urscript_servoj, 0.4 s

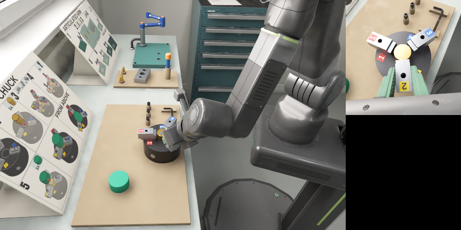R joints -53 41 118 -64 42 -31, 418 202 105, 47 -38 -79, -62 -78 1, 26. Torso joints 471. Base. Camera 275 678 602, 22 -74 -64, -95 -31 4
servoj([-0.9229, 0.7221, 2.0647, -1.1214, 0.7397, -0.5476])
rq_move(195)
set_torso([0.471])
set_base([0.000, 0.000, 0.0000])

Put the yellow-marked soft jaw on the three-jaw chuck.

servoj([-0.9215, 0.7482, 2.0616, -1.1372, 0.7327, -0.5164])
rq_move(219)
